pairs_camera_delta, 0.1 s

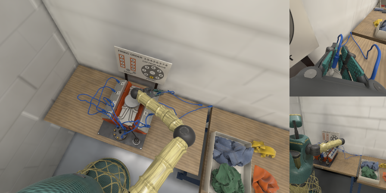R 129 -31 1202, 85 -3 53, 12 98 -13, 15. Base. Camera 1303, 6 -40 -91

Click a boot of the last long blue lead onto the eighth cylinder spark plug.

position x=-3 y=+1 z=+5 rotation rx=+0.0 ry=+0.1 rz=-0.1 grip=-15 | base forward=+0 left=+0 turn_left=+0.0
